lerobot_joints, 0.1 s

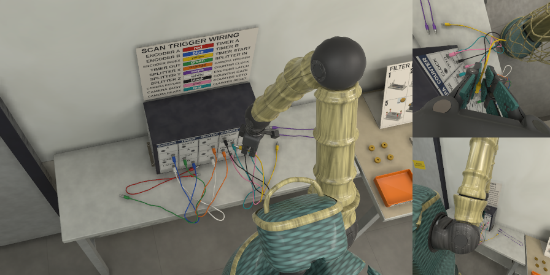R joints 159 9 -11 141 -13 -17 -30, 468 -320 273, 1 0 -100, -47 88 -1, 11. Torso joints 786. Base. Camera 11 340 1729, 36 -34 -87, -65 -76 3
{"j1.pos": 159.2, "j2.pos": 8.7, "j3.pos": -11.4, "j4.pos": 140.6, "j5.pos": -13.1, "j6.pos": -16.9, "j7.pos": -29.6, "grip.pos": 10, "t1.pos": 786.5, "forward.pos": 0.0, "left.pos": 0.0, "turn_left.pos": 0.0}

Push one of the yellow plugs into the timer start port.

{"j1.pos": 158.1, "j2.pos": 2.7, "j3.pos": -5.2, "j4.pos": 139.2, "j5.pos": -0.2, "j6.pos": -17.3, "j7.pos": -15.4, "grip.pos": 0, "t1.pos": 786.4, "forward.pos": 0.0, "left.pos": 0.0, "turn_left.pos": 0.0}
